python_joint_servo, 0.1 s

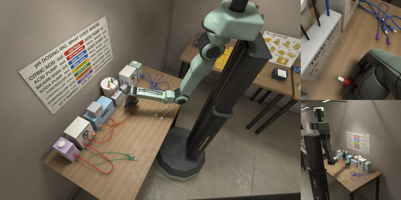R joints -10 5 97 -17 -98 125, 553 26 904, 37 30 -88, -32 -84 -43, 2, tips 24 40 128, 24 69 132, 8 54 76, -13 51 68. Torso joints 807. Base. Camera 260 764 1976, 9 -62 -78, -98 -18 3
arm.servo_j([-0.167, 0.092, 1.690, -0.288, -1.717, 2.178])
arm.gripper.move(0.002)
arm.move_thumb(0.024, 0.040, 0.128)
arm.move_index(0.024, 0.069, 0.132)
arm.move_middle(0.008, 0.054, 0.076)
arm.move_ring(-0.013, 0.051, 0.068)
torso.move(0.807)
base.move(0.000, 0.000, 0.000)

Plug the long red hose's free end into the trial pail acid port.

arm.servo_j([-0.134, 0.141, 1.628, -0.273, -1.696, 2.101])
arm.gripper.move(0.000)
arm.move_thumb(0.024, 0.045, 0.127)
arm.move_index(0.026, 0.064, 0.129)
